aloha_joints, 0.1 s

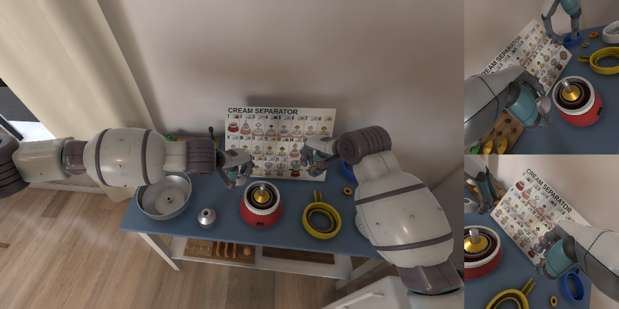R joints 12 48 11 111 52 -73 0, 586 -497 187, -1 0 -100, 99 16 -1, 26, tips 21 35 153, 34 82 154, 9 81 154. L joints 87 13 -99 101 40 -57 58, 587 -245 162, 2 -1 -100, -71 70 -2, 49, tips 21 -22 153, 34 -91 154, 9 -93 154. Torso joints 541. Base. Camera 147 -222 810, 65 -1 -76, -8 -99 -6
[1.523, 0.234, -1.722, 1.762, 0.701, -0.995, 1.006, 0.41, 0.021, -0.022, 0.153, 0.034, -0.091, 0.154, 0.009, -0.093, 0.154, 0.203, 0.838, 0.191, 1.930, 0.902, -1.282, -0.007, 0.22, 0.021, 0.035, 0.153, 0.034, 0.082, 0.154, 0.009, 0.081, 0.154, 0.541, 0.000, 0.000, 0.000]

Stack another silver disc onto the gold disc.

[1.519, 0.152, -1.708, 1.768, 0.668, -1.094, 1.102, 0.29, 0.021, -0.026, 0.152, 0.033, -0.090, 0.154, 0.009, -0.090, 0.154, 0.203, 0.838, 0.192, 1.930, 0.902, -1.282, -0.007, 0.22, 0.021, 0.034, 0.153, 0.033, 0.082, 0.154, 0.009, 0.082, 0.155, 0.541, 0.000, 0.000, 0.000]
